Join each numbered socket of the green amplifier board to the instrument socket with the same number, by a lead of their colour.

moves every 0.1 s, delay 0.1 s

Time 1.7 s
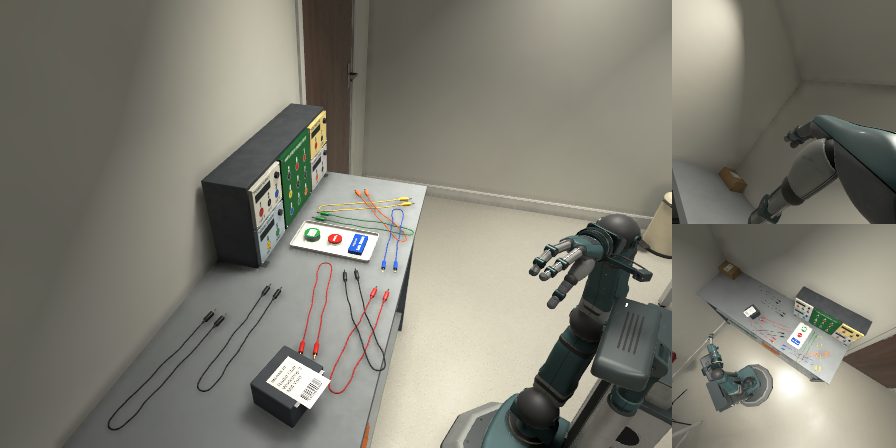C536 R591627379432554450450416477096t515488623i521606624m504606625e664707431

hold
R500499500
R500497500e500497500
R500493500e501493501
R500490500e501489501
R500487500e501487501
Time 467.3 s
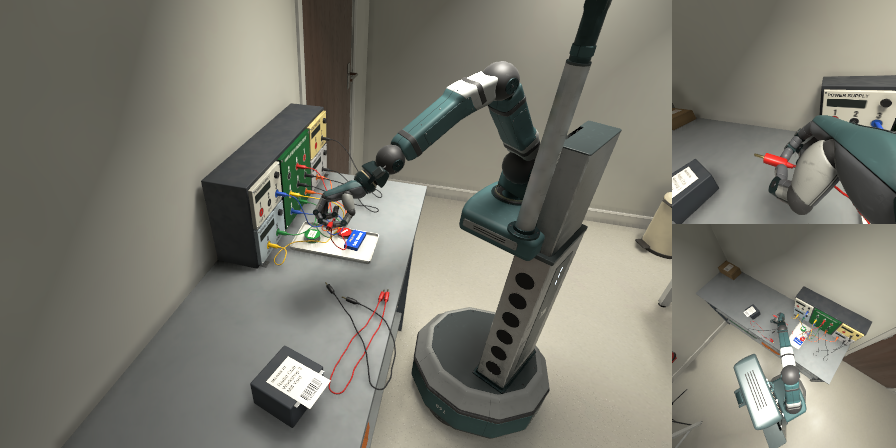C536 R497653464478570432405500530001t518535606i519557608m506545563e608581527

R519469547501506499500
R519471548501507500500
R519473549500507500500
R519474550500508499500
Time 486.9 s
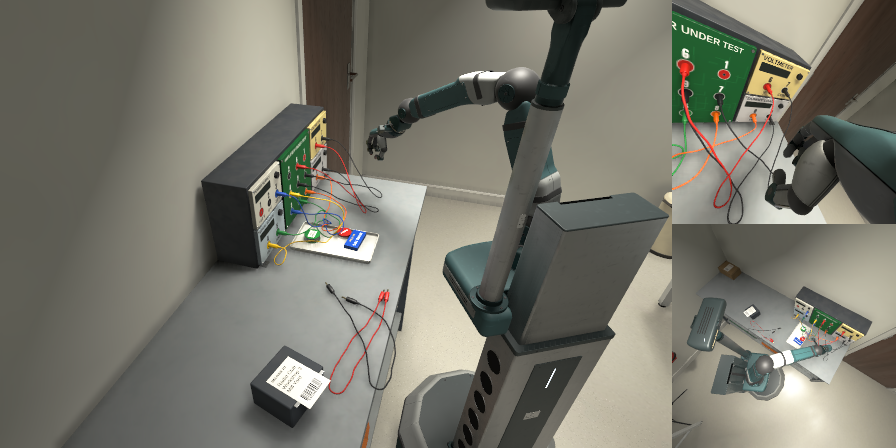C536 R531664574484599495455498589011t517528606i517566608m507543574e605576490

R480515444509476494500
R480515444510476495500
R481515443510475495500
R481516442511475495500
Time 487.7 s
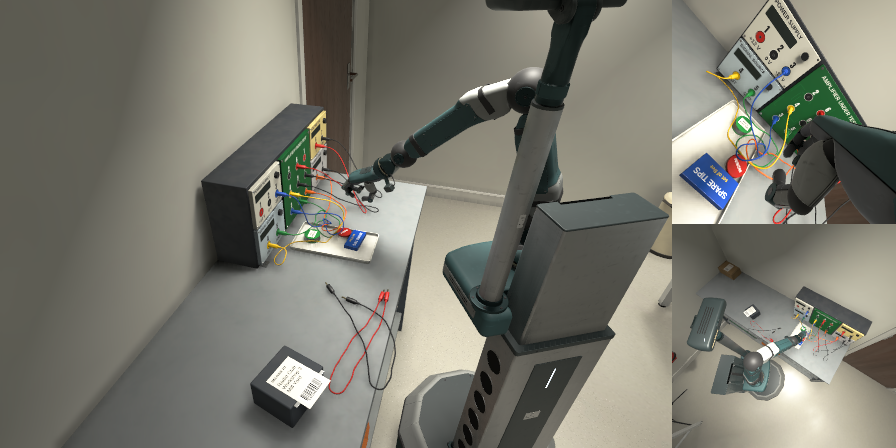C536 R516678528495598522406488532011t517528606i517566608m507543574e605573476

R482516442512474498500
R482517442512474499500
R482517442512474499500
R483517441512474500500
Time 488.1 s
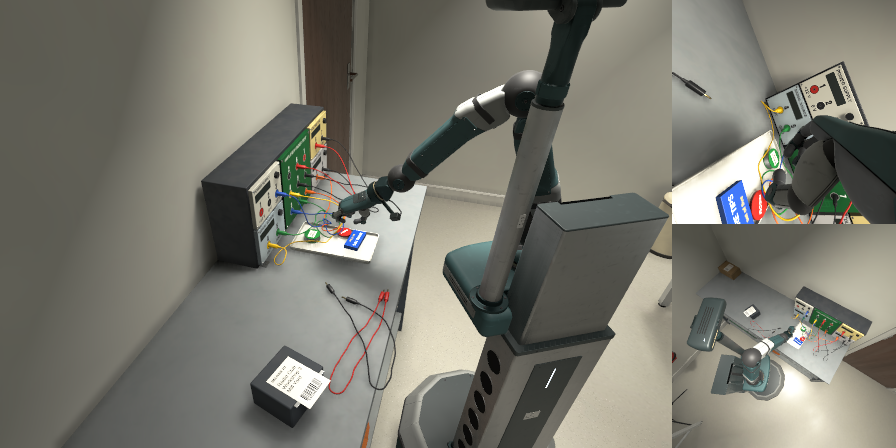C536 R508685505487592536401489492011t517528606i517566608m507543574e601574472

R483517442512475501500
R484517442513475501500
R484518443513476502500
R486521450511479502500
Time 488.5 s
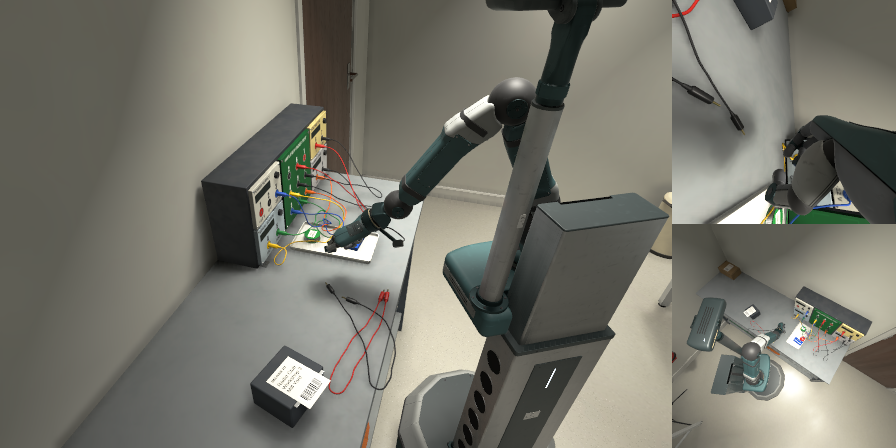C536 R501692482471584546412495453011t517528606i517566608m507543574e593576467

R489524461508484502500
R494523477504491502500
R498519490
R500511497
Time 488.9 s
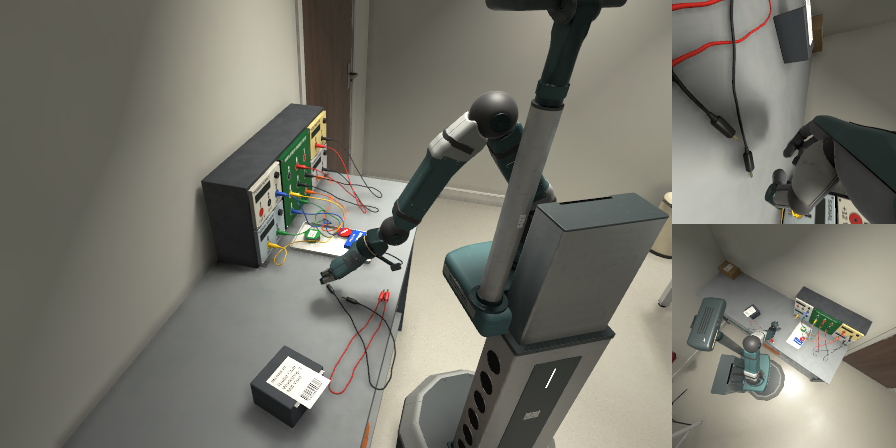C536 R496701466457576549425500434011t517528606i517566608m507543574e582582463

hold
hold
hold
R499506500
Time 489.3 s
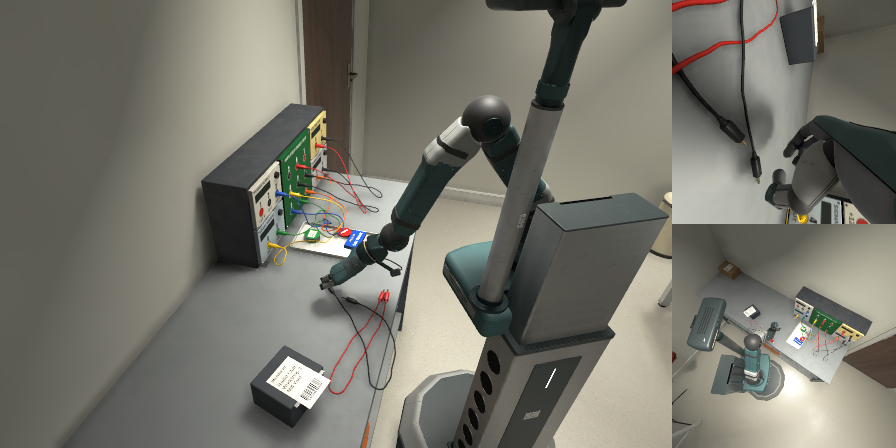C536 R496704465457576548425500433011t517528606i517566608m507543574e580584463

R499513501
R499517502500501499500
R499516502
R500513501
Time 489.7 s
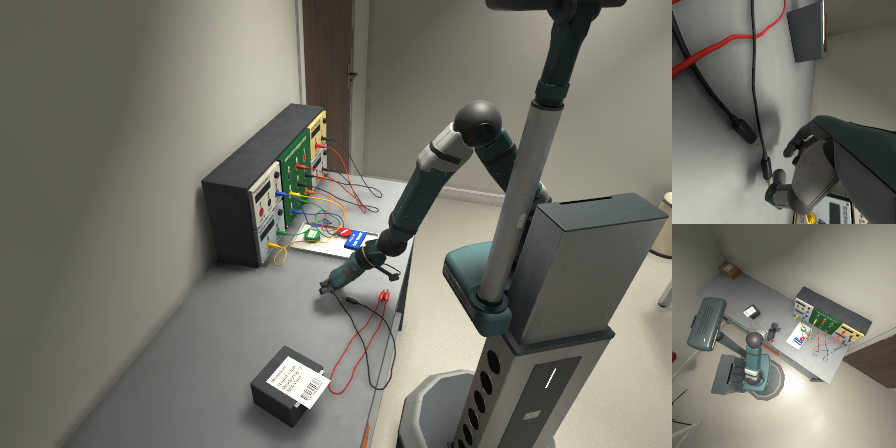C536 R495709466458577548425500434011t517528606i517566608m507543574e576586463

R500512501
R500511501
R500510500
hold
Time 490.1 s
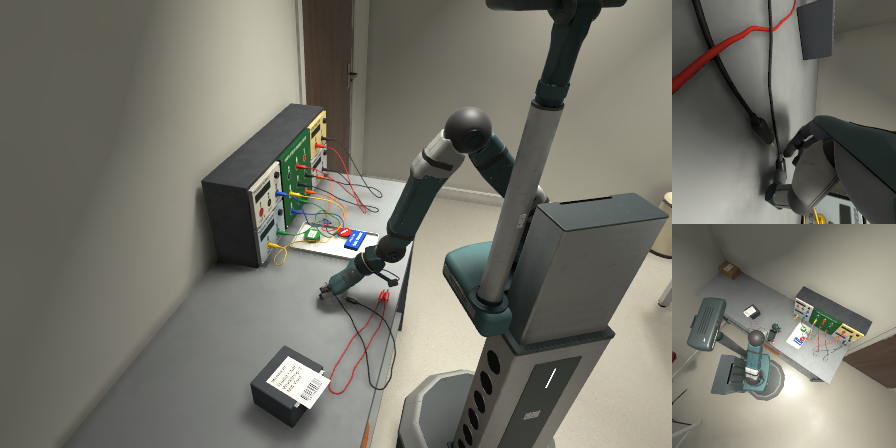C536 R495715466458577548425501434011t517528606i517566608m507543574e571590463

hold
R501502500t500505500i500495500
hold
R501503500
Ri501495500
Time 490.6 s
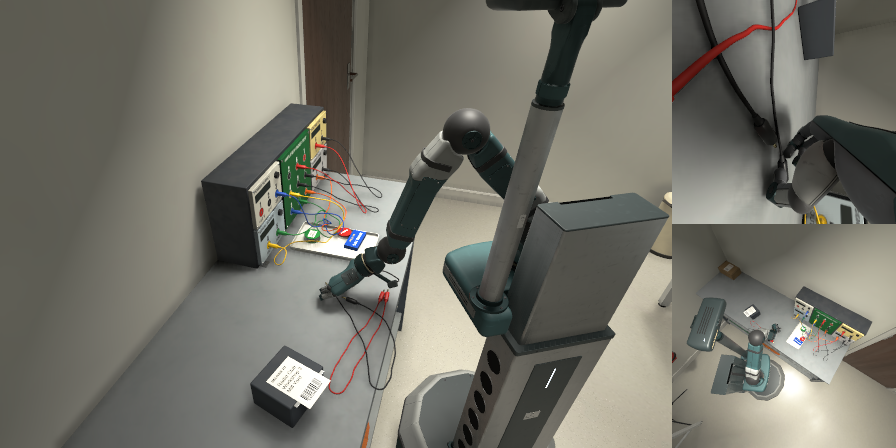C536 R495715466458577548425500434007t517531606i518563607m507543574e570591463

hold
Rt501501500i501496500
Rt501502500i501496501
Ri500498501
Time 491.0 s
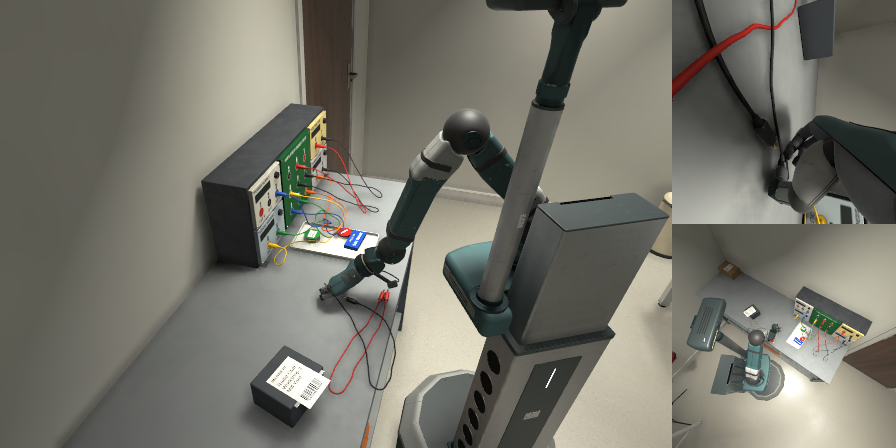C536 R495715466457577548425500434003t517533606i518560607m507543574e570591463

Rt501502499i500498499
Rt501505497i501495497m500500497
Rt501508495i501492495
Ri501493497m500500497
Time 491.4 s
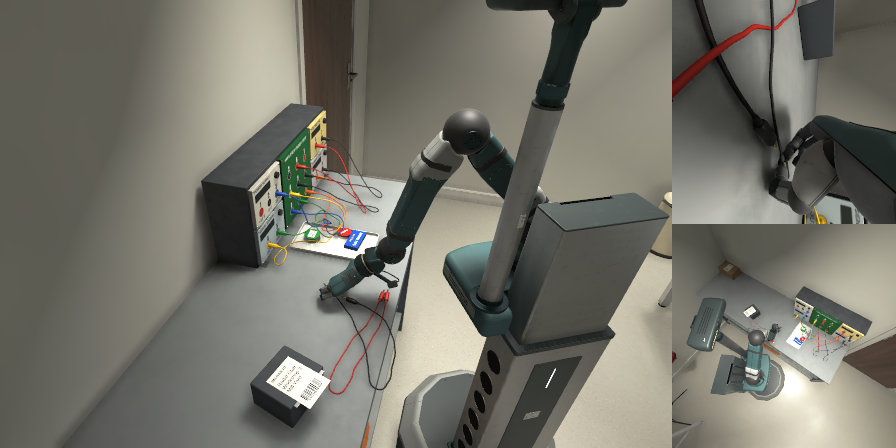C536 R495715466458577548425500434002t517534606i519558607m507543573e570591463

R501502500500500500500t502509496i502492497m500500497
Rm500500497
Rm500500497
Ri501491497m500500497
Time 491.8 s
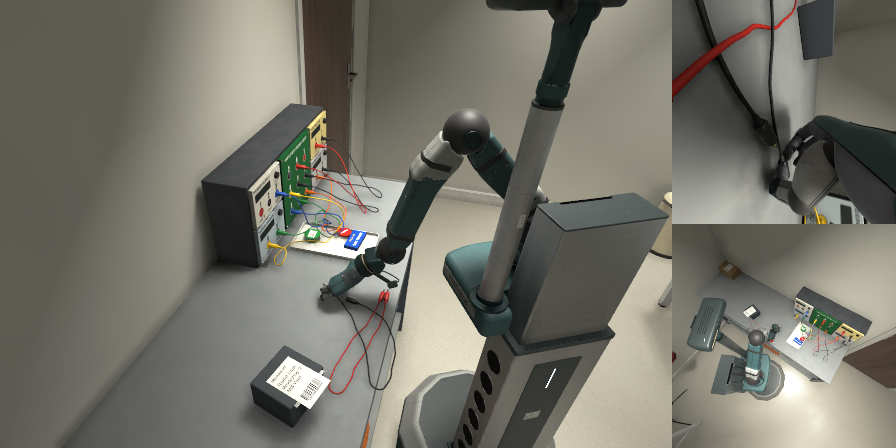C536 R495715466457577548425500434001t517534606i520558606m507543569e570591463

hold
R501502500t501510495m500500497
R501495501
R501486501
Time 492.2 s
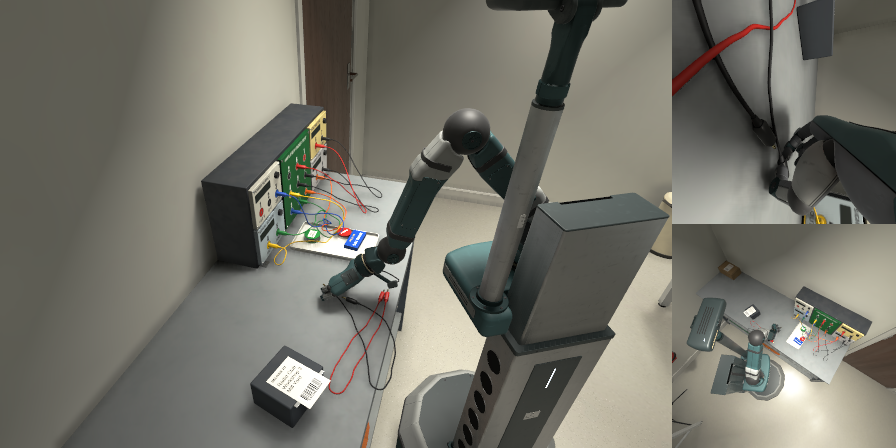C536 R495715466457577548425499434001t517534606i520557607m507543566e570591463

R500473501t502508496i500493496m500501498
R499464504502499499500t502505498i500496498
R495462510506497497500t502504498i500497498
R490463517510494494500i500497498m500501499
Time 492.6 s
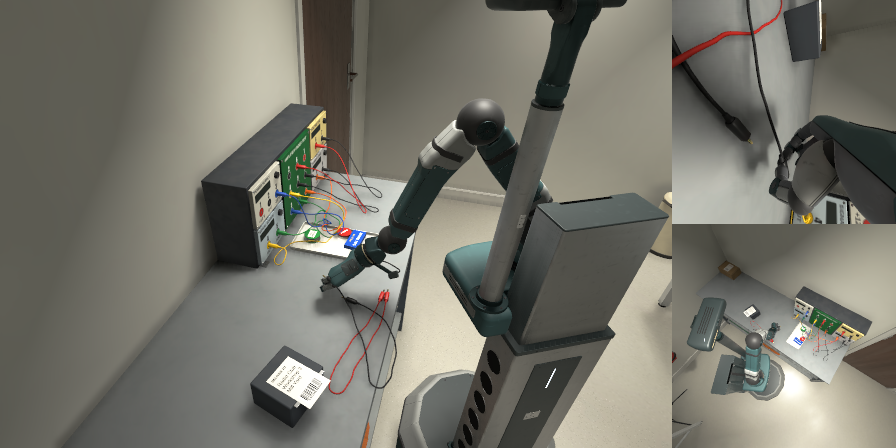C536 R495704467458576549425501434002t517534606i519557608m507544563e579584463

R484466525515491491500
R481468532518489490500
R480470535518487488500i501496498
R479470537518485487500t501506497i501495498
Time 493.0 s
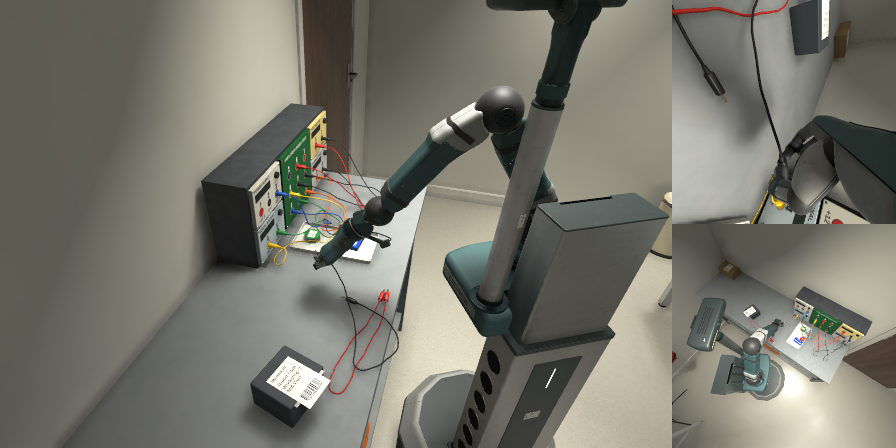C536 R489689477460570559436524427002t518534606i518558607m507545562e587579465

R479470538517484487500t501507496i501494497
R479471539516484487500t501508496i501493497
R480472538514483487500t501509496i502492496
R480474536512484488500t501510495
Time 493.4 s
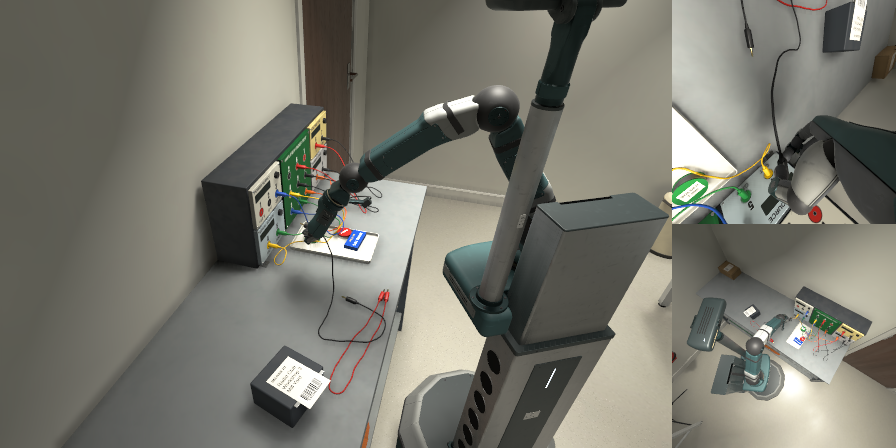C536 R479675493458562566461554425002t518534606i519558607m507545562e585581469

R480482531509487490500i501491495
R479491523506491494500t501511495
R477500517503495497500
R478506512t501509496i502492496
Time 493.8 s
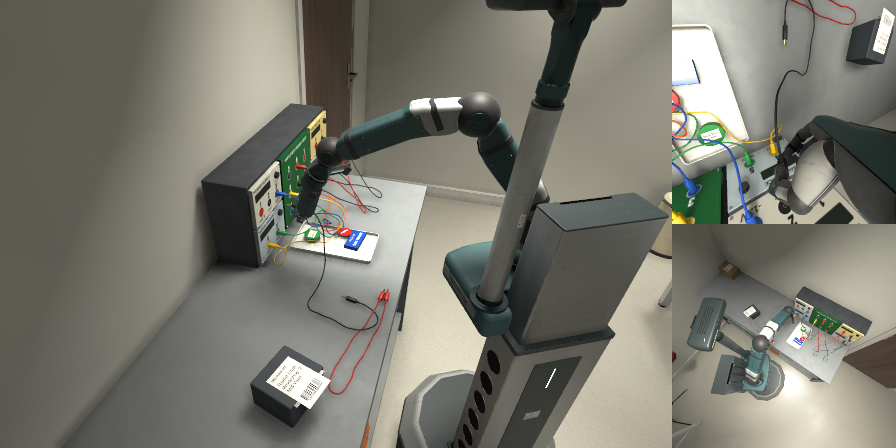C536 R470667506453559566485568429002t518534606i518557607m507545562e577586474

R481508508t501510495i502491496
R485506505500500500500t501507497i501494497
R492503503t500505498i500496498
R497501501
